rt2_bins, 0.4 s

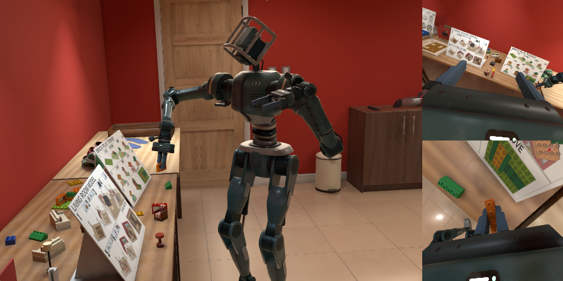R 391 -349 73, 30 5 -95, 16 -99 0, 15. L 417 281 433, 80 -56 -22, -57 -82 3, 110. Base. Camera 1813 1218 672, -74 -64 -22, -65 76 -4

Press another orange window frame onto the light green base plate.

0 130 118 196 128 128 128 252 128 128 128 128 128 128 0 128 128 128
